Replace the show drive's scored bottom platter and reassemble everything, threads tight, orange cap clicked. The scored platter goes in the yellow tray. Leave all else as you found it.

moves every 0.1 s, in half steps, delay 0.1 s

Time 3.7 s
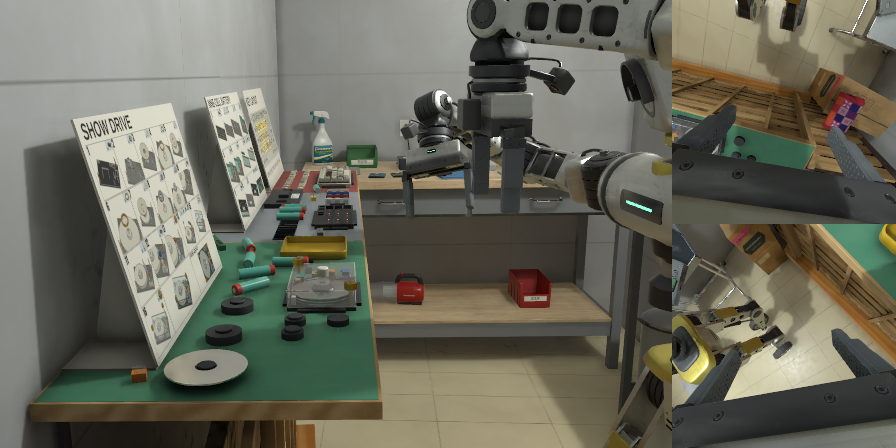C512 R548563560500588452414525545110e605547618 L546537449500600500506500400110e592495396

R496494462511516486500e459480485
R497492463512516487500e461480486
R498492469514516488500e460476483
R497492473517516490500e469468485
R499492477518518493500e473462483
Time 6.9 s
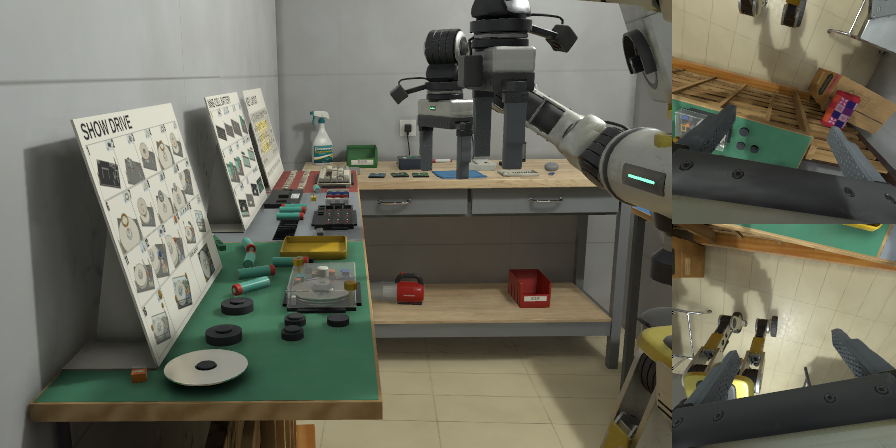C512 R547542546500600500462500592110e586507604 L546523449500600500506500400110e592484396

R500462500e500462500 L500464500e500462500
R500472500e500466503 L500472500e500464497
R500488500e500480503 Le498478496
hold
hold
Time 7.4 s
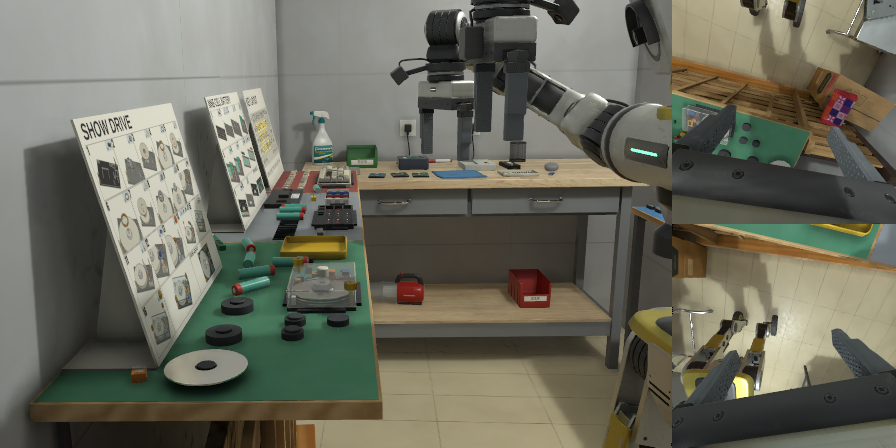C512 R547535546500600500462500592110e586498604 L546517449500600500506500400110e592475396

hold
hold
B500500501
B500500508
B500500521
R500500497 L501500498 B500500536
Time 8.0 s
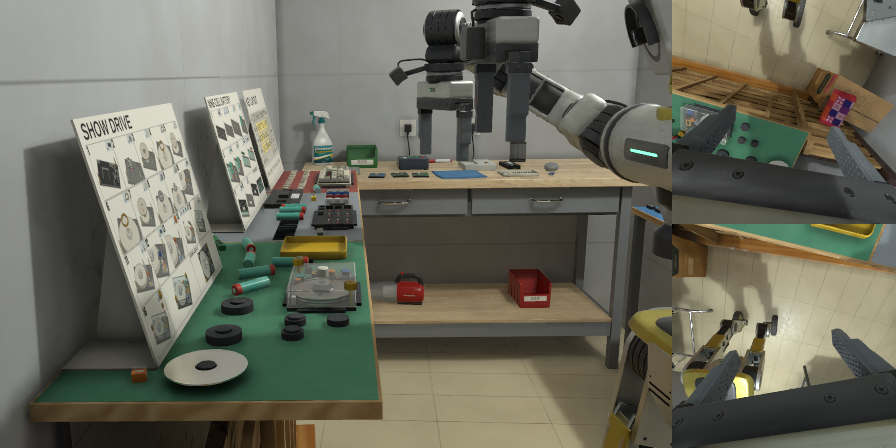C512 R546535545500600500460500592110e585498604 L546517448500600500507500400110e593475395

B500500549
B500500560
L501500498 B500500566
B500500569
B500500569
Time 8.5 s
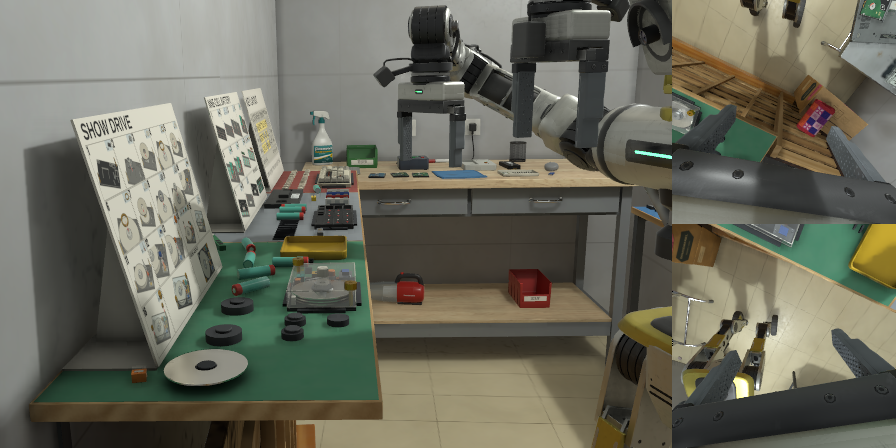C512 R536535523500600500442500581110e563498591 L558517429500600500529500404110e613475388

B500500565
R500500500 B500500558
B500500547
B500500534
B500500520
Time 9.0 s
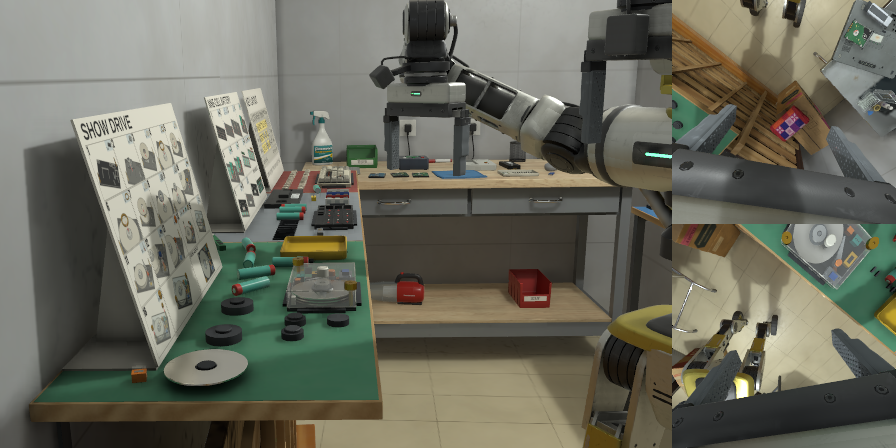C512 R532535500500600500425500566110e542498571 L574517413500600500549500413110e638475385

L499498502 B502500507
R500500503 B511500500
L496500502 B525500498
R494502498 B539500499
B549500500
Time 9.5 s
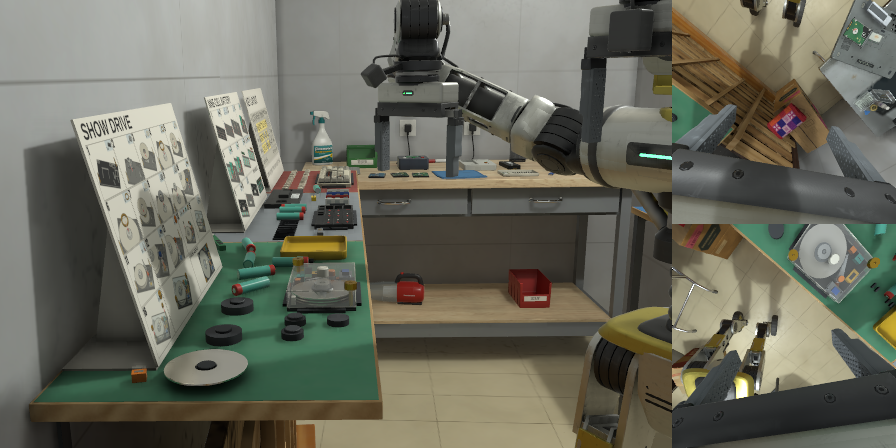C512 R526534495500600500424500565110e535498565 L569516409499600500551500414110e637475383

B555500500
B558500500
B557500500
B552500500
B543500500
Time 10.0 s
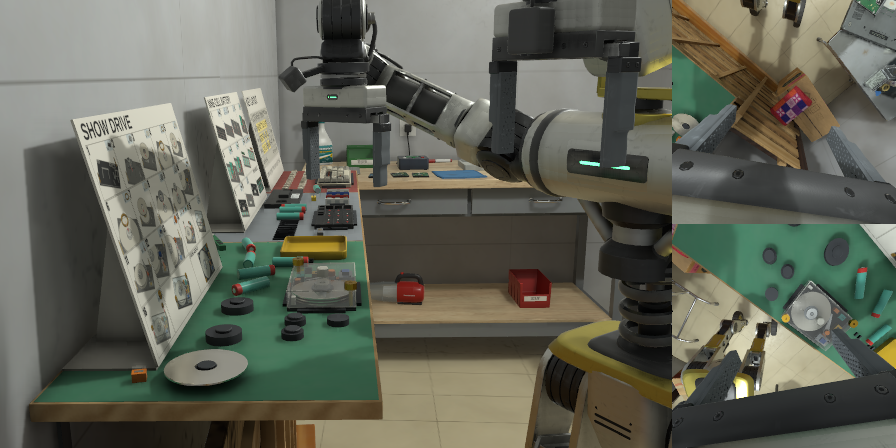C512 R498535479500600500424500565110e509498550 L542517392500600500551500414110e610475368

B531500500
B516500500
B504500496
L506498502 B499500483
B499500466
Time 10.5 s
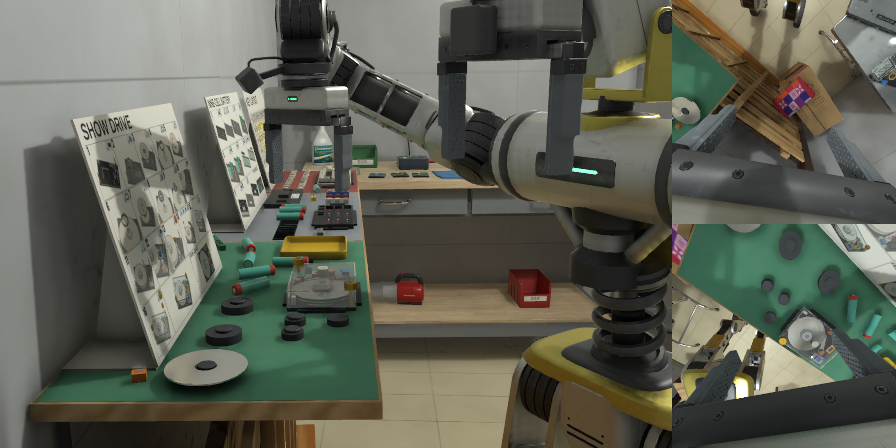C512 R489535474500600500425500566110e497498543 L531517387500600500550500413110e597475360

L496500502 B500500451
R498502503 B500500442
B501500441
B501500447
B500500460
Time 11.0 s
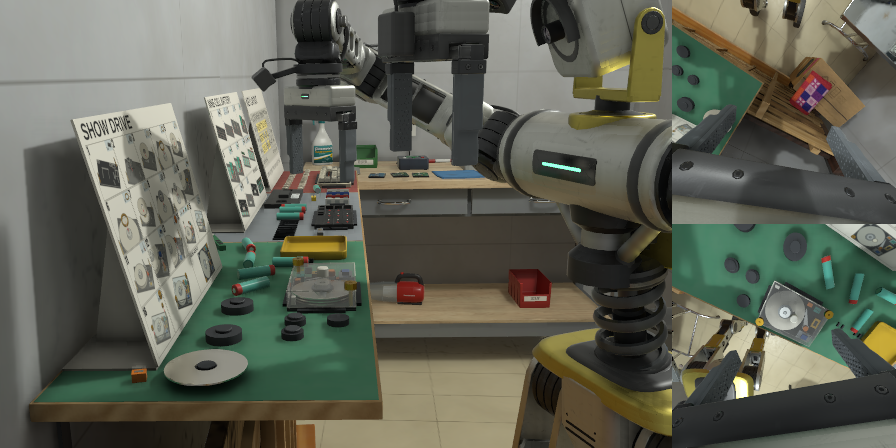C512 R493535496500600500439500579110e513498560 L517517402500600500532500405110e578475362

R500500497 B500500478
L501500498
R500498497 L501500496
hold
R500500500
